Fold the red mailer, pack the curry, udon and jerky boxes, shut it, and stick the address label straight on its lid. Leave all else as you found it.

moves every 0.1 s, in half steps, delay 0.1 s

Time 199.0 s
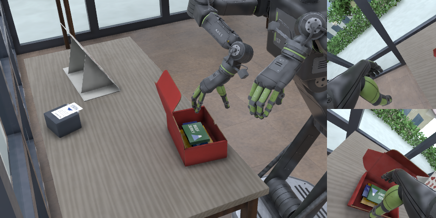C533 R529692548500600501400500490096t515492624i521602626m504603626r488602622l472602604e525623621 L556643468500600500586500552070t515496625i521411626m504410626r488411621l473408608e639632461

hold
hold
hold
hold
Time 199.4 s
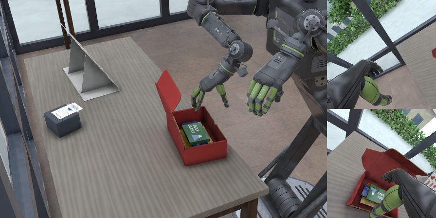C533 R529691550500600500400500490096t515492624i521602626m504603626r488602622l472602604e526623621 L556642470500600500586500552070t515496625i521411626m504410626r488411621l473408608e639632460

hold
hold
hold
R500496508500498500500t500501500i500501500r500499500l500499500 L498496510t500499500i500499500m500501500r500501500l500501500
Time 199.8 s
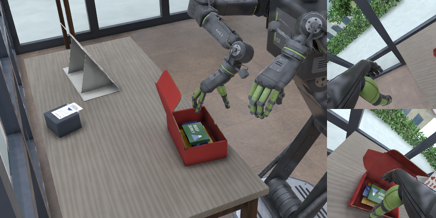C533 R529692549500600501400500490096t515492624i521602626m504603626r488602622l472602604e526623620 L556643468500600500586500552070t515496625i521411626m504410626r488411621l473408608e640632460

R493488519501492502500t500512500i500491500m500489500r500488500l500491504 L478496521500502500500t500489500i500509500m500512500r500512500l500512501
R483480535503482503500t500512500l500495502 L456498536498508500500l499512501
R475486551505462505500t500511500i500491499m500489500r500489500l500499501 L448498543491530502500t500490500i500509500m500506500r500505500l499505500
R470498561508444508500t500511500i500491500m500488500r500489500l500494503 L452498544487554503500t500497500m500504500r500503500l500502500
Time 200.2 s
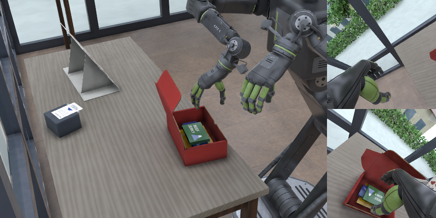C533 R526689554498600502402499480075t515503625i521593626m504593626r488591622l472596606e525621625 L550643473500600499588500547051t515487625i521419626m504421626r488421622l473420609e632635459

R473504566510436511500t500512500i500489500m500488500r500488500l500487503e492482599 L458496543485564502500t500497500i500504500
R475506566510436511500t500510500i500489500m500488500r500490500l500491502e500482601 L461496540484566504500i500503499m500503499l500502500
R477506566510434511500t500503500i500491500m500495500l500494500e507486605 L462498536484566504500t500492499i500506499m500503499
R479504567510434511500t500502500m500497500l500495500 L460498535484566504500t500499500i500500499m501500500
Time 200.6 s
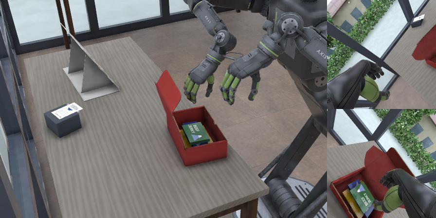C533 R520691568488599507422495438049t515515625i521580626m504578626r488578622l472585609e523617646 L540643481495599489600505501043t515483625i521424625m504424625r488423622l473421609e624638459

R483504570510436511500i500499500l500494500 L458498537484566504500i500499500m500499500
R484502572510436511500t500507499i500497499m500497499 L457498539484566504500
R490500574510434511500t500501500i500499500m500499500e538472588 L459498539483566504500t500502500
R494498573510436511500i501500500 L462500536483564504500
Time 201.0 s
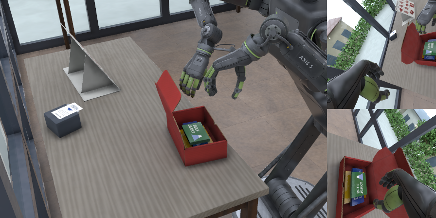C533 R515692582477597506461497408041t515519624i521575625m504576625r488577622l472579609e528615669 L530643489485597483588505453043t515482625i521424625m504424625r488423622l473421609e614641461

R497498569505440512500i500501500m500501500e542474570 L465506533486562505500
R497498563500444510500i500501500e541470558 L468510529490558506500
R495498552498454510500e533454523 L476512523492546506500
R487494534496470509500e523452499 L484510515497530505500
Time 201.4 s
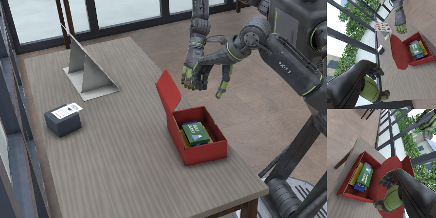C533 R514692596468595497503498400044t515517625i521576625m504576625r488577622l472579609e537608684 L522644495474595484559502419044t515483625i521424625m504424625r488423622l473421609e602644464

R486494521499480506500e511482505 L492508508499520504500
R490496516499482506500e507516522 L494506507501518504500
R494498517497482503500e508550543 L494506509500520506500
R495498521497480503500e512570552 L491508510499520506500
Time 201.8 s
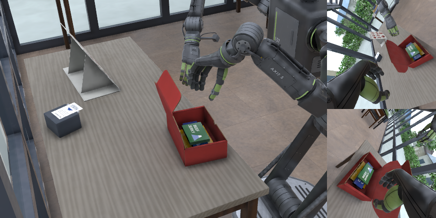C533 R511691600465593490519496402044t515517625i521576626m504576625r488577622l472579609e541604688 L519647497469594488544503410044t515483625i521424625m504424625r488423622l473421609e599645465

R492496523499480504500e513570548 L491508510499518504500
R480492524499470506500e511578540 L489514512500530506500
R462488528496456509500e505586528 L484526513501544511500
R448484526493446511500e496568509 L480538514501554513500
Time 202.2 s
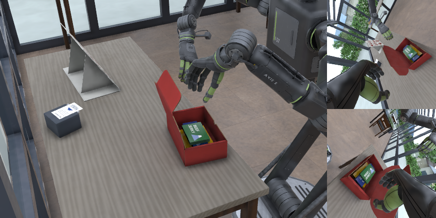C533 R507690605465592481538496408044t515517625i521576626m504576625r488577622l472579609e543619698 L516650499462593495525505403044t515483625i521424625m504424625r488423622l473421609e597648466

R437480519491440512500e476540480 L480542514500560515500
R434478510490436514500e461524457 L480548514500564516500
R433474506490434514500e448516436 L478548513500566516500
R433476506492436515500 L478548513500566516500
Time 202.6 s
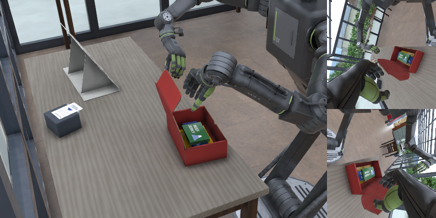C533 R494685608471587460575495434044t515517625i521576626m504576625r488577622l472579609e539630695 L511659503455588515479506402044t515483625i521424625m504424625r488423622l473421609e590653471

R433476506492438515500 L480544516500566516500e443494537
R435480506495448511500e448528401 L477548517499560514500e446480536
R441494504498470508500e461534410 L472560520499548512500e447488540
R455510505 L469570523500534508500e452500544
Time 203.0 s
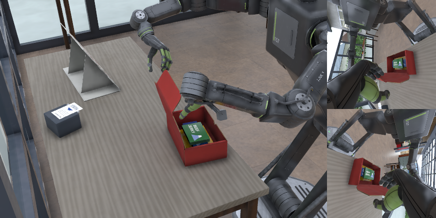C533 R479681608483582445595499470044t515517625i521576626m504576625r488577622l472579609e528634677 L506670507458583536437502422044t515483625i521424625m504424625r488423622l473421609e578652479

R477506502 L476568521499518506500
R495500503502502500500 L486554515
L498528508
hold
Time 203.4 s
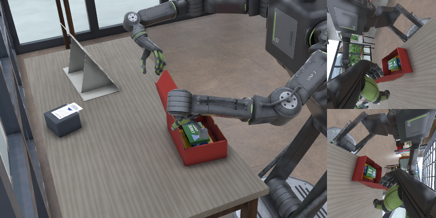C533 R475682609484582445596499471044t515517625i521576626m504576625r488577622l472579609e525637669 L501684511460582541428500430044t515483625i521424625m504424625r488423622l473421609e572654485

L502496499500500500500
hold
L501498502
hold
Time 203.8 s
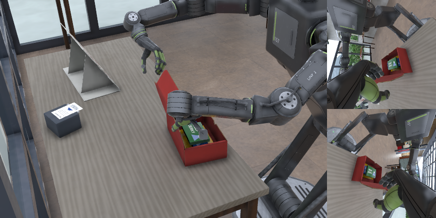C533 R475682609483582445596500471044t515517625i521576626m504576625r488577622l472579609e525637669 L501684511460582541429500430044t515483625i521424625m504424625r488423622l473421609e572655486

hold
R506498500 L506496501
R507498498
hold
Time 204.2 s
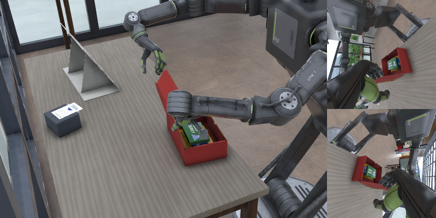C533 R475682608483582445596500471044t515517625i521576626m504576625r488577622l472579609e525637670 L501684511460582541428500430044t515483625i521424625m504424625r488423622l473421609e572655485

hold
R510518492500498500500t500503500i500497500m500498500r500497500l500497500 L497520512t500497500i500502500m500502500r500502500l500502500
R519540482500496502500t500506500i500495500m500495500r500495500l500494500 L492544523t500494500i500505500m500505500r500505500l500504500
R526558469i500495500r500495500l500494500 L495560536r500505500l500504500
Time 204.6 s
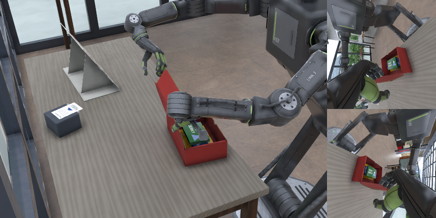C533 R476685607484582445596500472041t515519625i521575626m504575625r488575622l472577609e525638670 L500687513460582541429500430041t515482625i521425625m504425625r488424622l473422609e572656486

R528560464t500505500i500495500m500495500r500495500l500494500 L501560544t500495500i500505500m500504500r500505500l500504500
R518538476t500505500i500494500m500495500r499495500l500495500 L504538532t500496500i500505500m500504500r500505500l500505500
R510510492500504500500t500505500i500494500m500495500r499494500l500495500e499502498 L505510512500496502500t500496500i500504500m500504500r500505500l500505500
R512496501500520500500t500505500i500494500m500495500r500494500l500495500e507490529 L512496503500480502500t500495500i500505500m500504500r500505500l500505500
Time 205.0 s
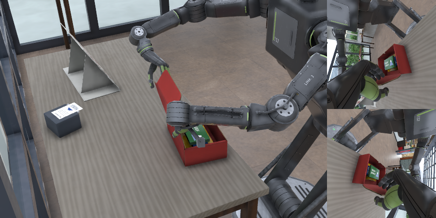C533 R480695601484582445596500472028t515525625i521567626m504568625r487568622l472570609e526643669 L500698519460582541429500430029t515475625i521432625m504431625r488431622l473428609e572662489

R520494503500538500500t500505500i500494500m500495500r500494500l500495500 L519494505500462500500t500495500i500505500m500504500r500505500l500505500
R530494503500546500500t500505500i500494500m500495500r500494500l500495500 L528494511500454500500t500495500i500505500m500504500r500505500l500505500
R536492503500548500500t500500499i500494500m500495500r500494500l500495500 L533492515502452500500t500495500i500505500m500504500r500505500l500505500
R539494501500548500500i500494500m500495500r500499499l500495500 L535494517502452500500t500500499i500505500m500504500r500500499l500505500e569516462
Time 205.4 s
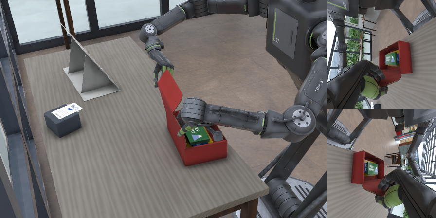C533 R484695602469582452585501447017t515529625i521560626m504562625r487563623l472563609e530641681 L503697521450582528450499413019t515471625i521438625m504436625r488436622l473435609e582668482

R538496497498548500500i500494500m500495500l500495500 L533496518502452500500i500505500m500505500r500500499l500505500
R538496495498548501500i500494500m500495500l500499500 L532498522500452500500i500505500m500505500l500501500
R538498495500548502500t501502500i500495499m500495500e524470535 L533498525500452500500t501499500i500505500m500505500
R539498493500546502500m500495500 L531500526502456500500i500505500m500505500
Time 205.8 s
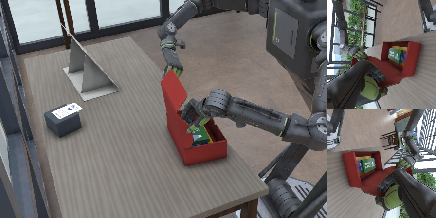C533 R491694601454582465561501421013t513526624i521553626m504556625r487562621l473561610e538639694 L510696524443582509484499401015t514473624i521444626m504442625r488436621l473437610e597670475

R535500490500542502500t502505499i500497499m500499499 L529502526501458502500i500505500m500505500
R530502489497536503500t503512498i500495499m500499499r500499500 L521502524501464504500m500503500
R525502490497528503500t503518495i499492497m500498498 L514504520501472504500t502490498i500503498m500501499
R523502489498524501500t503518495i499492497m500497498r501498499 L512504517501476504500t503483496i499505497m501502498r500501500l500502500
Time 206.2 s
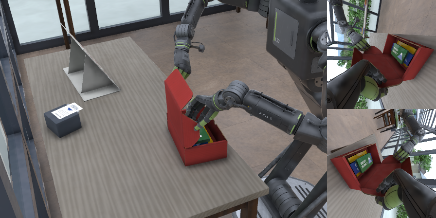C533 R497695600444580479536501407006t514529624i521547625m504554625r487562621l473562609e541630697 L515697529441580492512499401012t513474625i521449626m504445626r488436621l473437610e605672472

R520502486497522503500i499494497m501493497l500498499 L510502517501476504500t503480494i499506496m501503497r500502500
R520504484497528503500 L509502521501470504500t503484495i499504498m501505497l500503499
R519504480499540504500i500493497 L507504529500460506500i500504499m500508497l500504499
R519504474497548505500t503514496 L504504532502454507500t501488497r500502500
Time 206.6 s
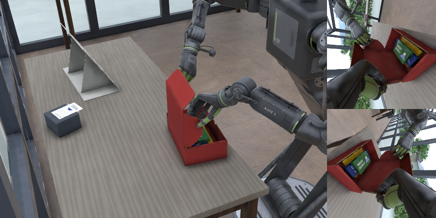C533 R501696597439578489517500402001t514533623i520545624m504552624r488560621l473559608e540633697 L516698533441578480532500405002t515466623i520453623m505444625r488437621l473438609e607675473

R515502471494548507500l500501501 L501502531502452507500i500505498
R518508478493538513500 L506508526501460513500t501487496m500507497l501502500
R527516492492520523500t503515496i498492497m500495499 L518516517498480524500t502486496i499505498r500502499l500501500
R536524505492506531500 L531524510494494532500
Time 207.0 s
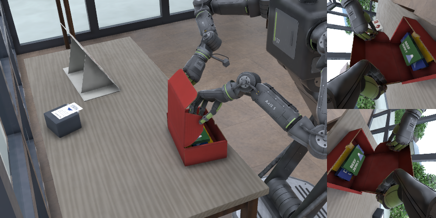C533 R504696593432573504488495401000t514533623i522545624m505551624r488560620l472561609e536646690 L518699538442573464558505419001t514467623i521454623m504446625r488439621l473441609e605687483

R537530509491502535500l500499500 L534528504491498535500
R533530508492500533500 L530530503489500534500
R529532507494500533500 L528532503490500533500
R527534507494500533500e527550500 L524532504490498533500
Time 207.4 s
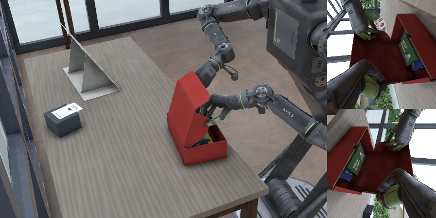C533 R510701594417555501489485402000t513533624i521544623m504551625r488560620l473560609e541660691 L524703540427555460556515418001t514466624i520454623m504446625r488440621l473441609e621694486

R525536506494500532500 L522534503490498533500
R523536506494500532500 L520536501490500533500
R523540506494500533500 L520538501492500533500
R519538505495500530500 L516534502492498531500
